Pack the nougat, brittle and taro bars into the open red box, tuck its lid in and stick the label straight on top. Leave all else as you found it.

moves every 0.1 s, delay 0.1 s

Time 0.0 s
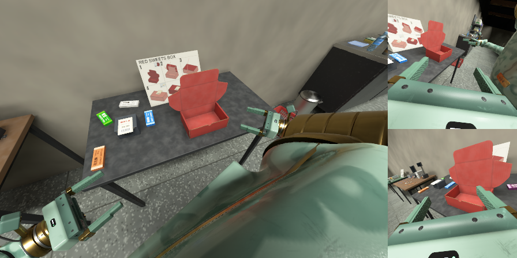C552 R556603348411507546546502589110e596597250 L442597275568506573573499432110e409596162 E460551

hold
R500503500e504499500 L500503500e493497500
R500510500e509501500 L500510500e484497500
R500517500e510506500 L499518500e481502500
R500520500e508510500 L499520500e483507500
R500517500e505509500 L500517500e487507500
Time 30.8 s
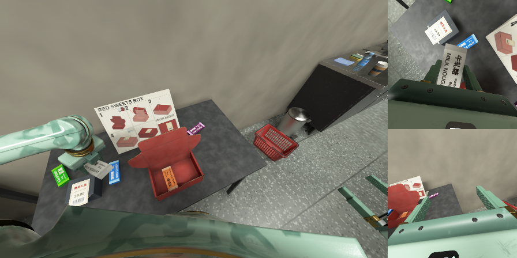C552 R624603279471507595596502529110e589592175 L408622299471596499543514589051e368558256 E505551

L547521489502511498500
L553523493503512498500
L557524498504512498500
L558524503504513499500
L558524508505514500500
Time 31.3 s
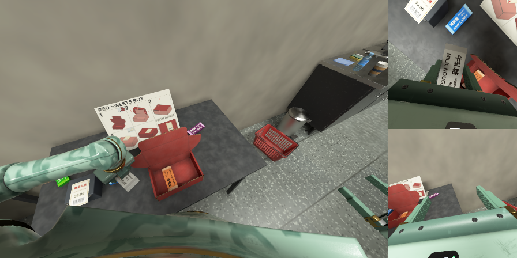C552 R624603279471507595596502529110e589592175 L435634295475596510560508579051e384584265 E505551

L557524514506514500500
L555524518507514501500
L554523523507515501500
L552522527507515501500
L546520529507514501500
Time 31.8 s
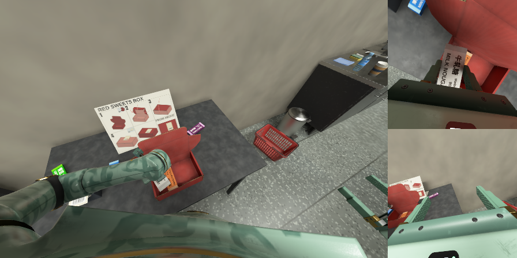C552 R624603279471507595596502529110e589592175 L465647304477594526579503561051e409600273 E505551

L540517530508513502500
L532513527507511502500
L524511523506509502500
L515510517504507501500
L508509511503505500500
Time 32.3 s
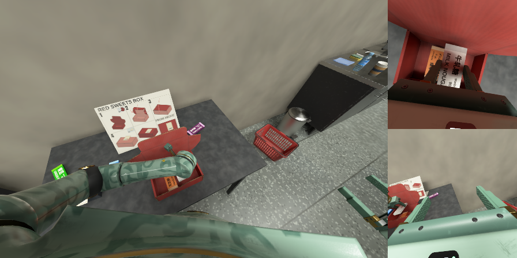C552 R624603279471507595596502529110e589592175 L483655318479589541589500545051e424601280 E505551

L503505506501503500500
L500502502
hold
hold
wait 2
L499500499
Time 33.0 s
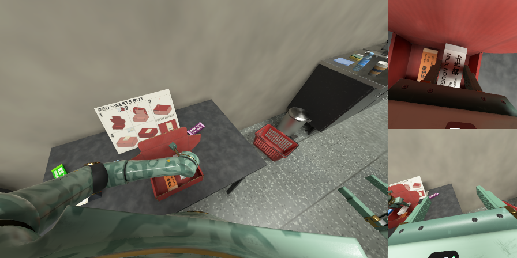C552 R624603279471507595596502529110e589592175 L484657320480588543591500541051e424600281 E505551

hold
hold
hold
L499509500
L499519501
L500528501501500500500
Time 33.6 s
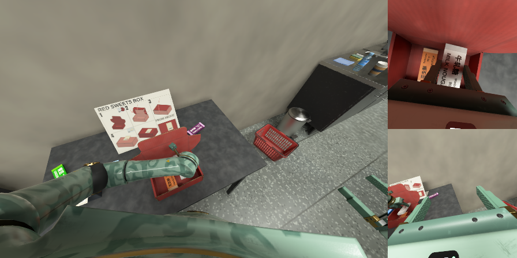C552 R624603279471507595596502529110e589592175 L484660320480588543591500542051e425601281 E505551

L500532501
L500532501
L500529501
L500523500
L500517500
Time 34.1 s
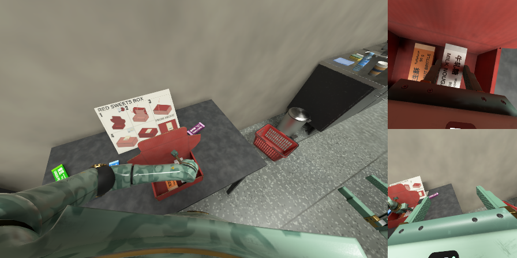C552 R624603279471507595596502529110e589592175 L484676321480587544591500542051e429602280 E505551

L500511500
L500507499
hold
L500500500
hold
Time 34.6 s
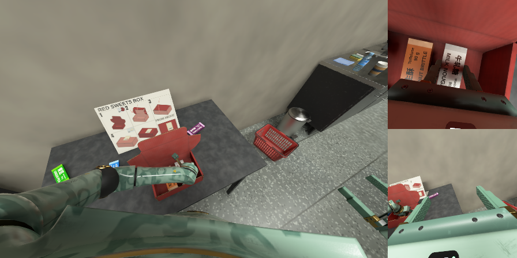C552 R624603279471507595596502529110e589592175 L484680321480588544591500542051e431603279 E505551

hold
hold
hold
L500500501
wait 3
R500500500500500500462 L500500500500500500521
L500499500
hold
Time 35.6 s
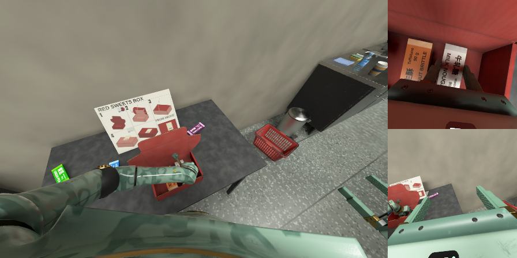C552 R625603279471507595596502529086e589592175 L484681321480587544591500542072e431603280 E505551

hold
R499499501502497496500 L500496499
R499498503505493488500 L501488499
R499498506506491484500 L501481498
R499498509506491486500 L501475498
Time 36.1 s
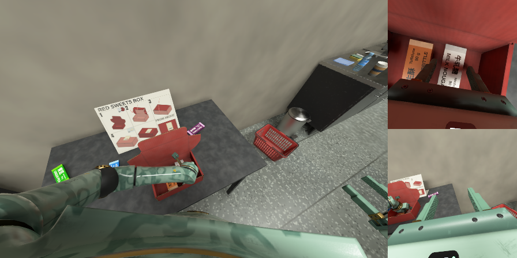C552 R624602280465506594593490535072e593592178 L484677321480587544591500542072e429603280 E505551

R502500516502499499500 L501472497
R506503528495510519500 L501472497
R507511534489519532500 L501477498499502500500e494496504
R508522532484524535500 L500483498498505500500
R507527525483525529500 L498488498498508500500
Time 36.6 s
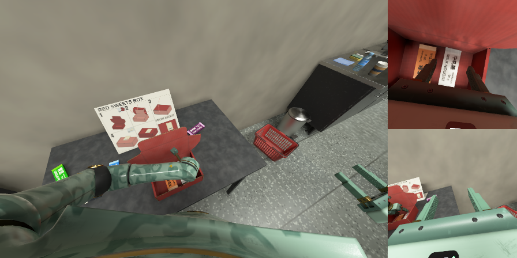C552 R627606293476506597596514523072e593597184 L485664320481588544592500539072e425601281 E505551

R506526518485524521500 L496491496497512500500
R505523515487522516500e527475491 L494492495496514500500
R506518512489519512500e563444494 L494493496497513500500
R502512509493513510500e583423509 L494493497498512500500
R499510507495510508500e575426529 L494493496498512500500
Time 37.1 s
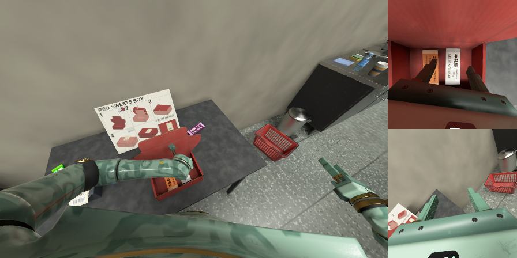C552 R630618302508527596587545480072e614578183 L483659318491590543598501518072e416596283 E505551

R498512507494510507500e551449536 L494493496498511500500
R501514506492511506500 L494493497498511499500
R501516509491514508500 L490491494497516499500
R501522514488519511500 L485485490497525499500
R502529516484523512500e509512542 L481483489498530499500
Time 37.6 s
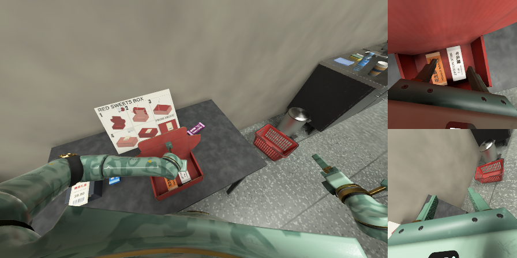C552 R629626307523541588572553456072e632563202 L478655315503592540600501492072e404588284 E505551

R501532516481525512500e495534534 L480485490499530499500
R497532515481526512500e484548533 L481487491500527499500
R495532515480526512500e477552538 L483489492501523499500
R495532516480526512500 L486491493501519499500
R494532515480526511500 L489494495501516499500
